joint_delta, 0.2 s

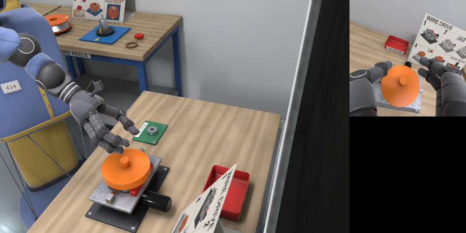R joints 141 18 -124 119 -37 -17 -125, 805 110 226, 72 38 -58, 60 -76 25, 67, tips 0 -51 177, 15 38 178, -15 38 178. Torso joints 480. Base. Camera 1440 -159 809, -65 45 -61, 61 79 -6

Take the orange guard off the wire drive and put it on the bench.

R487515496499524502457485t500512500i500496500m500496500 B500500500
